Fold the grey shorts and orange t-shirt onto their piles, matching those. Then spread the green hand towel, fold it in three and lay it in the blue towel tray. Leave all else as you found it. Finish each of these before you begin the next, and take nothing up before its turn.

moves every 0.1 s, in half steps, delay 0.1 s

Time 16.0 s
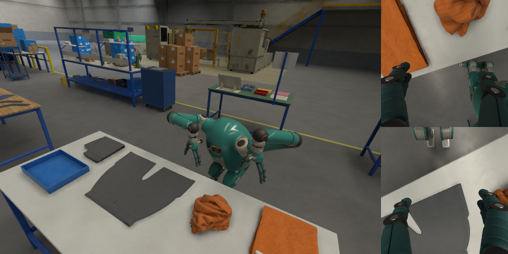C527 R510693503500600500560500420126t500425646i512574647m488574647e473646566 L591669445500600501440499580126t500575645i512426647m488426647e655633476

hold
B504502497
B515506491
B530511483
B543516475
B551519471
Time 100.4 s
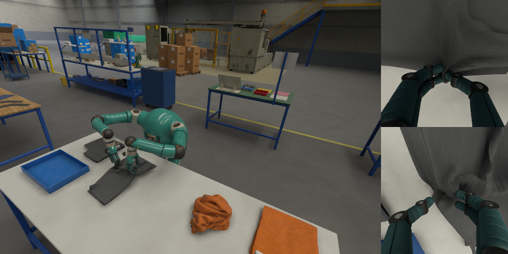C527 R371719515506600497579493439040t500470645i512528646m488528646e323666576 L415713489500600500551500586000t500508643i512491645m488492645e488672490

R503510498497472499500
R502508499497480499500e500498500
R500506500498486501500
R500502500500492500500
hold
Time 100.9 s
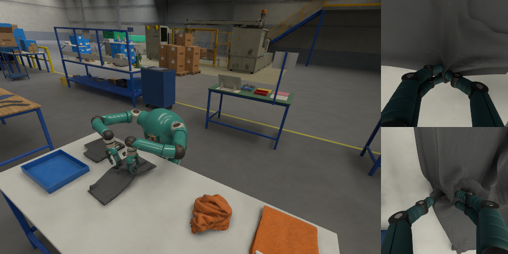C527 R372721515507600496588492454040t500470645i512528646m488528646e323667576 L415713489500600500551500586000t500508643i512491645m488492645e488672490

R500500500500500500500
hold
R500502500
R502510499
R502522499
R502526499
R502526499
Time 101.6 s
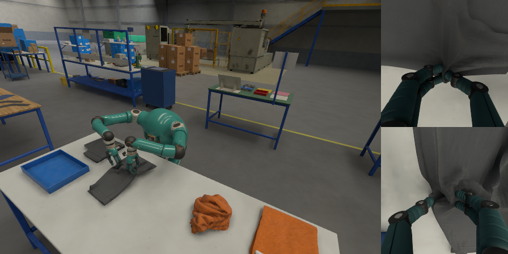C527 R372724515507600496588492454040t500470645i512528646m488528646e323669576 L415713489500600500551500586000t500508643i512491645m488492645e488672490

R502526499
R502526499
R502520499
R500516500
R500512500
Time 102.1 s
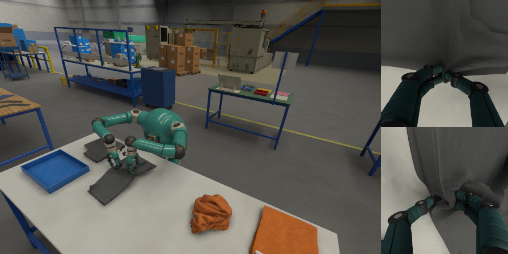C527 R372728515506600496589493454040t500470645i512528646m488528646e323671576 L416713489500600500551500586000t500508643i512491645m488492645e488672490

R500510500t500504500i500497500m500497500
Rt500508499i500494499m500493499
R500508500t500510498i500492498m500492498
Rt500507499i500493499
Rt500502500i500496500m500497500
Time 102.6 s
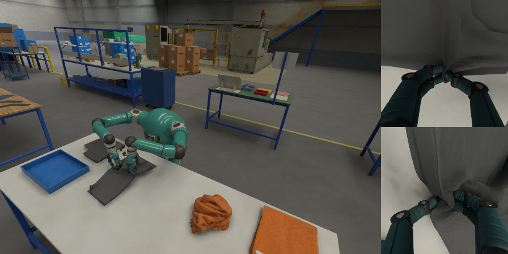C527 R372729514506600496589492454026t500479643i512523645m488522645e323671576 L416713489500600500551500586000t500508643i512491645m488492645e488672490

Rt500499501
hold
R498506501500500500500t500498501i500498500
R498506501498500497500i500499501m500501501
R499506503498500492500t500496502i500502501m500502501
R501508502498500492500t500502500i500498500m500498500
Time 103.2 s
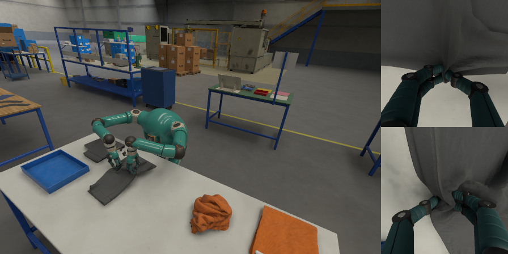C527 R372728514510599494588489454027t500479644i512523646m488522646e322672577 L415713489500600500551500586000t500508643i512491645m488492645e488672490

R502508499497500495500t500509498i500492498m500492498
R504508500498500497500t500517494i500485495m500485495
R502506499498500497500t500524489i500479492m500479492
R502504499498500497500t500519491i500482493
R502504499498500497500t500513495i500486496m500487496
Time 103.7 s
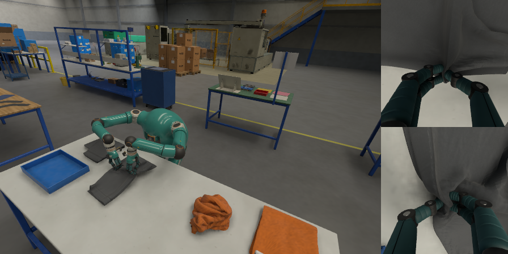C527 R373729514513599492588484455002t500493639i512512643m488511643e321673578 L415713489500600500551500586000t500508643i512491645m488492645e488672490

R500504500497500495500t500509497i500490497m500490497
R500504500t500511495i500488496m500488496
R502506499500500496500t500512495
R503508498499500494500t500515493i500486495m500485494
R502506499497500495500t500517491i500484494m500484493
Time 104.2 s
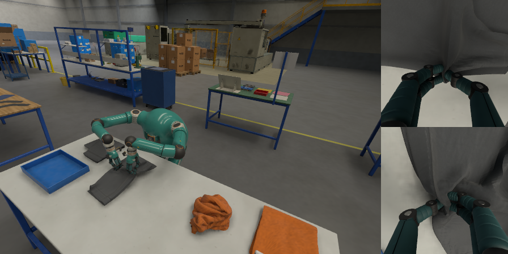C527 R374729514518598490587479455001t500493641i512511644m488511644e320674580 L415713489500600500551500586000t500508643i512491645m488492645e488672490

R502506499497500495500t500518490i500483493m500482492
R503506498497500495500t500519489i500482492m500481491
R503506498497500495500i500482492
R502506499497500495500
R502506499497500495500
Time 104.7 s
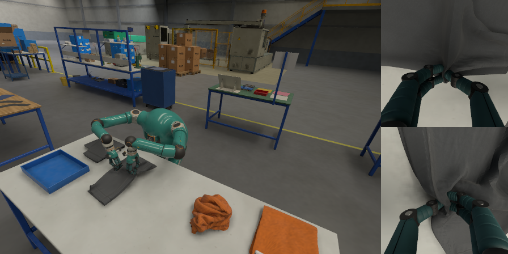C527 R375729513522597487586474455001t500493641i512511644m488511644e318676582 L415713489500600500551500586000t500508643i512491645m488492645e488672490

R503506498497500495500
R503506498499500494500
hold
hold
hold
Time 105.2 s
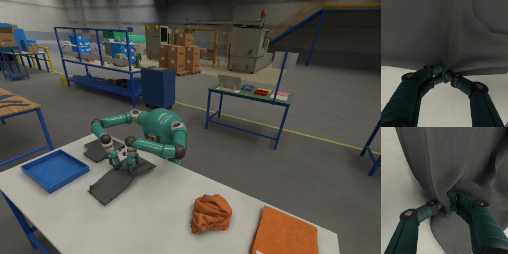C527 R375729513526595485585470456001t500493641i512510644m488511645e317677583 L415713489500600500551500586000t500508643i512491645m488492645e488672490

R501506502500500500500
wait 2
R502502499
R502496499
R501486502
R501478502t500520489 L500498500
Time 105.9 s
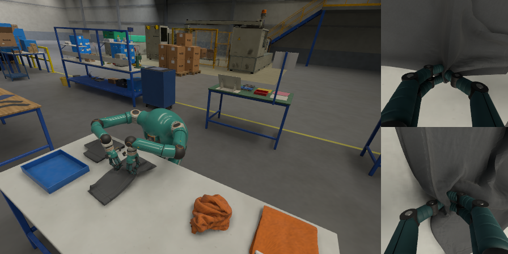C527 R375728513526596485585470456000t500493641i512510644m488511645e317676583 L415713489500600500551500586000t500508643i512491645m488492645e488672490

R500472500i500482492 L500496500
R499470498 L500494500
R497470499m500480491 L500494500
R498470501i500481491 L498492501
R498468501t500520488 L498492501
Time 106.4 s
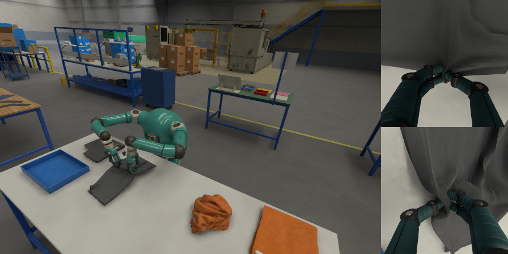C527 R375721513526596485585470456000t500493641i512510645m488511645e317672582 L415712489500600500551500586000t500508643i512491645m488492645e488672490

R498468501t500521488m500479490 L500492500
R498470501i500481491 L502490499e503488501
R498470501 L502488499e501478502
R497470502 L500486500e504474502
R497470502 L498482501e501480502
